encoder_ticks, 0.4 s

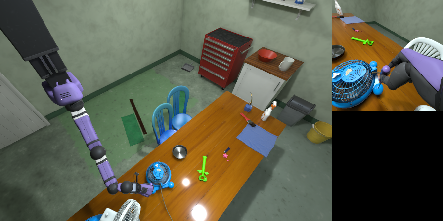R joints 10 49 35 -61 -45 32, 642 102 986, -21 39 -90, 90 43 -3, 1, tips 19 31 121, 16 63 122, 7 32 70, -8 28 65, -17 31 56. Torso joints 409. Base. Camera 967 -40 2238, -48 44 -76, 68 73 0
2166,2604,2444,1352,1541,2416,1,19,31,121,16,63,122,7,32,70,-8,28,65,-17,31,56,409,0,0,2048

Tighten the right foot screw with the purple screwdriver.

2168,2610,2413,1371,1552,2386,0,21,69,100,24,24,103,7,32,70,-8,29,63,-16,31,57,409,0,0,2048
